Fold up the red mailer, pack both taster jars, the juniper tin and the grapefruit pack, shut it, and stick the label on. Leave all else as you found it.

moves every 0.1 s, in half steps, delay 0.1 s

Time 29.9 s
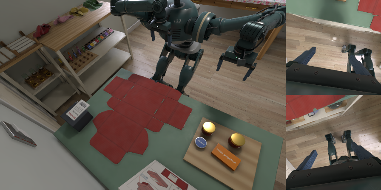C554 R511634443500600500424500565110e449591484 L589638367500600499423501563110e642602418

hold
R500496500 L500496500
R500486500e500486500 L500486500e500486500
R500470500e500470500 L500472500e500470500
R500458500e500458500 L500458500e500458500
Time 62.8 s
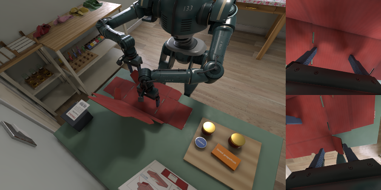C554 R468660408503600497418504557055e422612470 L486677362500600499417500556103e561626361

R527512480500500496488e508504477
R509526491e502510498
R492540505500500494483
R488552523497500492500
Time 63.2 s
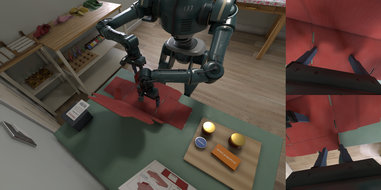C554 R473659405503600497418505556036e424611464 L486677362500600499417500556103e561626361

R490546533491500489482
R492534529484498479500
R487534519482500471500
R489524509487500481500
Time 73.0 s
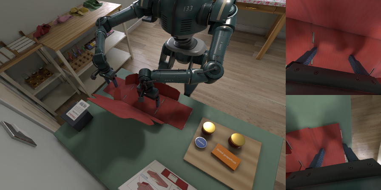C554 R425677404504600497417505555060e420612479 L486677361500600499417500556103e561626361

R507482491
R509470491
R513464487
R521458482
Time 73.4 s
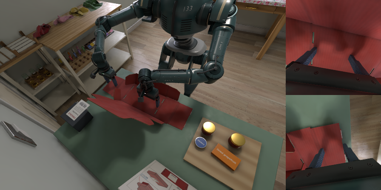C554 R425674404504600497417505555061e419611479 L486677361500600499417500556103e561626361

R528454478
R536456473
R542464469e504484472
R548478466e506490469
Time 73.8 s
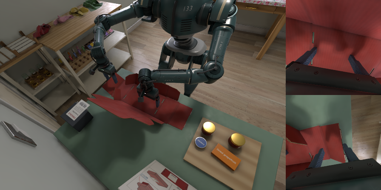C554 R429664401504600497417504555061e419608476 L486677361500600499417500556103e561626361

R552492464498498496503e508494467
R546502469e510504467
R534504473500500498506e508504475
R523518482
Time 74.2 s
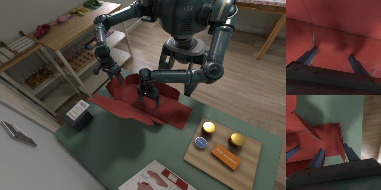C554 R438660395504600497416505555064e421607470 L486677361500600499417500556103e561626361

R509534489
R502546496
R498546498
R500516496
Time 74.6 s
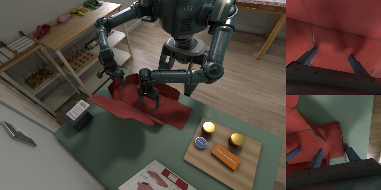C554 R441665393505600497417505555067e422609467 L486677361500600499417500556103e561626361

R506482494
R519456485
R534446473
R548448466
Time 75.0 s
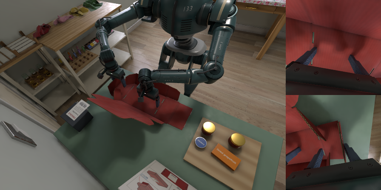C554 R442664392505600497417506555067e422609466 L486677361500600499417500556103e561626361

R548458464
R532476476
R509490489500500498497
R469486516e488484523
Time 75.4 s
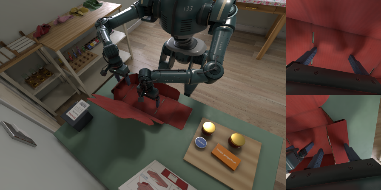C554 R451655386505600497417505555067e425606458 L486677361500600499417500556103e561626361

R439472537
R431450541498500500500
R442438532
R467456516
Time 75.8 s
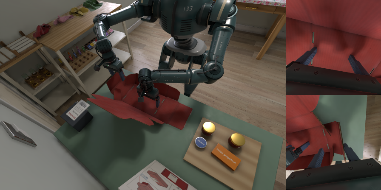C554 R442649392505600496417506555064e422602466 L486677361500600499417500556103e561626361

R488486505
R496502498
hold
hold
hold
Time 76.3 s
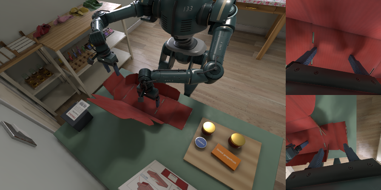C554 R438642395505600496417506555064e421600469 L486677361500600499417500556103e561626361

L502494502502500500494
R504504494 L502456502502500500483
R529504480502500502500 L500406500
R559504464502500504503 L504382496500500504478e501444482
R584510446504500506500 L512398475501498514500
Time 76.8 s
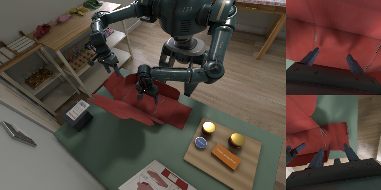C554 R440643393505600497417506555064e421600467 L486667362500600500417500556086e561622360

R594518437504500506500 L520430450500494526480
R592538441502500506500e546510420 L533470427499490540500
R577564450502500504500e542520439 L542500411500488552479
R548592470 L545514400500486556500
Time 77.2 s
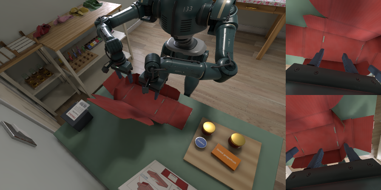C554 R458647381501600500417500555067e430601450 L490651352482598499416485553057e573617355

R521608486 L545518398500486558480
R502598498498500500500 L541514401498486556500
R500582500 L539518403498486554481
R500562500 L520526414498488548500
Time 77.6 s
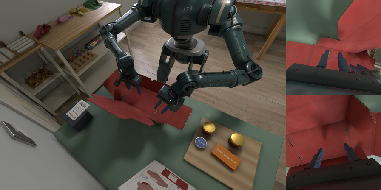C554 R465665377500600501417499555067e434610445 L499654334448585497423455546030e600627356

R500544500 L495538430499492536488
R498530500 L467546458499494520500
R498522500 L450550480499498508494
R498526502 L447546492e452514500
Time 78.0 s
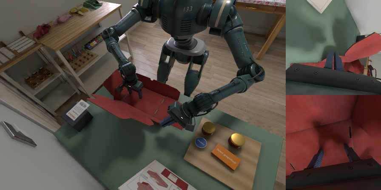C554 R465677377500600500416500555066e435615445 L500661316424565491438433541006e605635361

R498532502 L458538497500500498500
R498534502 L495510512499502492500
L530488530501506484500
L543478541500508476500
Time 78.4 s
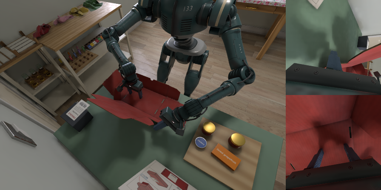C554 R465677377500600500416500555066e435615445 L493668317425566491437434542000e598636361

L534486554502512470500
L519492563503514464500
L505492564503514460500
L484494561503514456500
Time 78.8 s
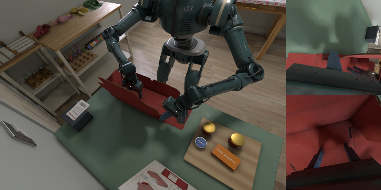C554 R465677377500600500416500555066e435615445 L501663328440580496428448547000e602631358

L470498556504514452500
L455506547505512454500
L449514538505508460500
L446528534504504474500
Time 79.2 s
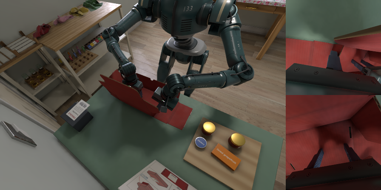C554 R465677377500600500416500555066e435615445 L497662340469595502420472553000e585625355

L446540530501502486500
L443548518
L446546506
L466530499
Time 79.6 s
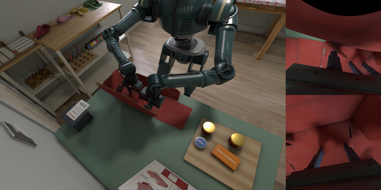C554 R465677377500600500416500555066e435615445 L486669346482598503418483554000e569625358

L492508495
L531470484500500502500e537486483
L560438474500500506500e570476471
L565416459499498516500
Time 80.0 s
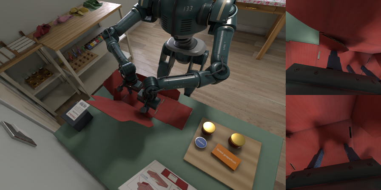C554 R465677377500600500416500555066e435615445 L483672346481598503418483554000e568625358

L557414458500496524500
L559420480498496524500
L563440511495496518500
L570472547492498505500
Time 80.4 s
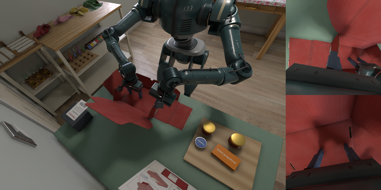C554 R465677377500600500416500555066e435615445 L498652339467594501420471553000e587621353

L571498567493500492500
L546510549497500490500
L517508517
hold
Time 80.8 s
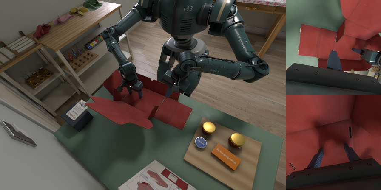C554 R465677377500600499416500555066e435615445 L511648350466594496420474553000e600621354

hold
hold
L496502496500500500500
L515504517498500496500
L548510553495500490500
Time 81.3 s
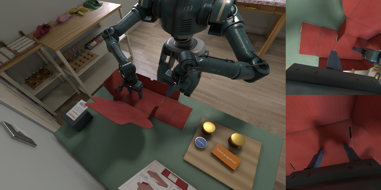C554 R465677377500600500416500555066e435615445 L512649350467594496419474553000e601621354

L572514577493500486500e549494508
L581514586493500484500e547490509
L570526575493500486500
L548548555495500488500
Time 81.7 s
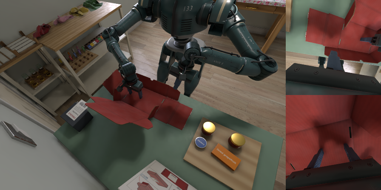C554 R465677377500600500416500555066e435615445 L523650362473596492418482554000e609620356

L520568529
L496580504500500496500
L482562479502500498500
L473520456506500500500
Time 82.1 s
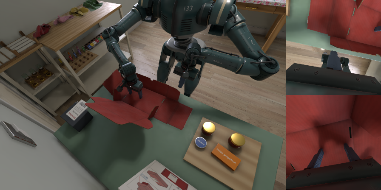C554 R465677377500600500416500555066e435615445 L531663372479597488417489555000e612625358

L464492443508502499500
L452488443508502499500
L443494456510500499500
L432496473512500499500
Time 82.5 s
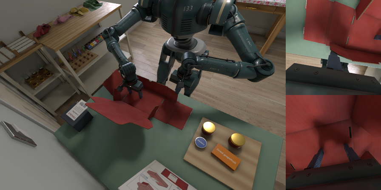C554 R465677377500600500416500555066e435615445 L524664363480598493417487555000e607625357

L427502495512502499500
L431508517512502499500
L438518531510502499500
L445530536e446516506
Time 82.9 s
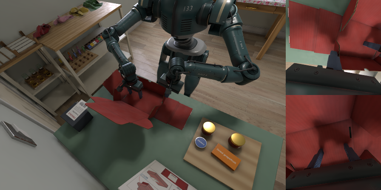C554 R465677377500600500416500555066e435615445 L510664361481598502418483554000e593627356

L455540541e458514507
L469544548e473520510
L483534541e483522511
L491518521
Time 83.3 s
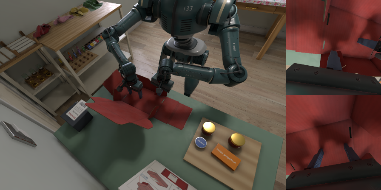C554 R465677377500600500416500555066e435615445 L500671371481598503418482554000e584630357

L509490483
L530460448
R498516502 L549430434498500500500
R498484502e494482502 L558412448496500500500
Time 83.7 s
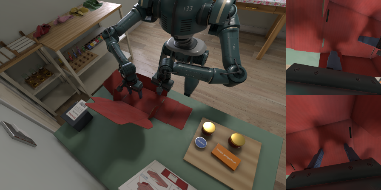C554 R465677377500600500416500555066e435615445 L503669369481598503418482554000e586630357

R498442502 L552412466494508500510
R500398500 L534424477492522501500
R496384502500500500497 L513450481492538501520
R488386507500500498500 L495480480494548500500
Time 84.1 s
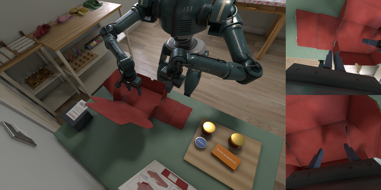C554 R465665377500600500417500555067e434609445 L513651361480598501422484561010e595621354

R467406520495500492488 L485496483496554500520
R439440539491500487500e453476570 L483500485496554502500
R416472554489500481487 L483500485496554502520e486490497
R408492561488500479500 L483500483496554502500
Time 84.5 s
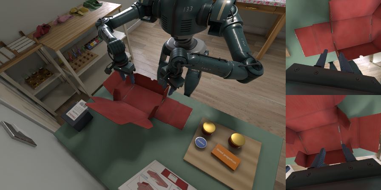C554 R458646381505600496417506555053e428601452 L511648357480598505450486586039e593619353

R406502561488500479486 L483500485496556502519
R406506561487500481500 L483502485494556502500
R408508559486500479485 L483500483494554502519
R408512559486500477500 L483500483496554500500
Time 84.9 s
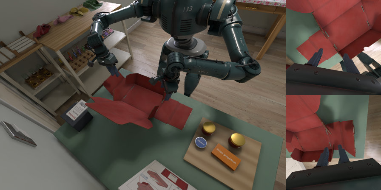C554 R441645393518598488419522554031e419603475 L508648354482598509483488598066e589617352

R427534547484500473490 L485500483496554500520
R460568527480500467500 L483500485494554502500
R492588505480500467500 L483500485494554502520
R511586491482500471500 L485502483496554502500
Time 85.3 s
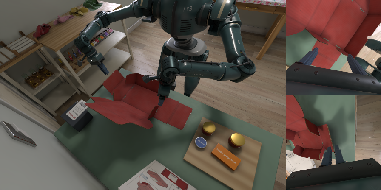C554 R424650404536590477425543550012e418609491 L504648351485598513523491597094e583615352

R515562489487500481500 L487500487498542502500
R510530493 L493500492498522500500
R504506498498500498503 L498500500498506500500
hold
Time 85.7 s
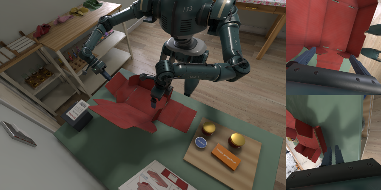C554 R426665402551579467434561543012e419617492 L501648348489598515555493583109e578613353

R500500500500500500496
hold
hold
hold
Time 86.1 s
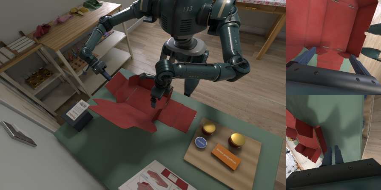C554 R426665402551579466434561543010e419617492 L501648348489598514555494583109e579614353

hold
R500498502
R502498502
hold
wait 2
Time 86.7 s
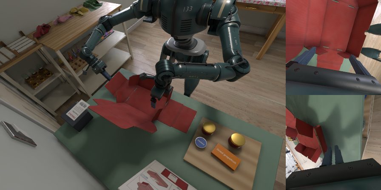C554 R426665403551579466434561543010e419617493 L501648348489598514555494583109e579614353

L519500485
L534500473500502498500
L529500480
hold
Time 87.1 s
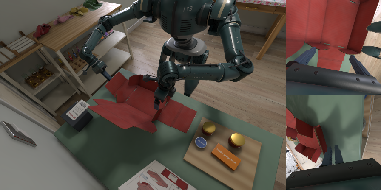C554 R426665403551579467434561543010e419617493 L506648344490598514555494583109e581613352

L500500500
hold
L500504500
L500516504
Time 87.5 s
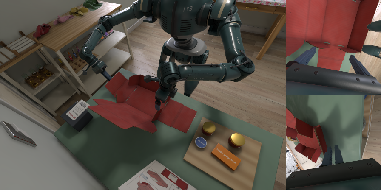C554 R426665403551579467434561543010e419617493 L506648344490598515555493583109e582613352

L500530506502498498500
L498536504
L498534504e502510502
L503520508502500500500e506502500
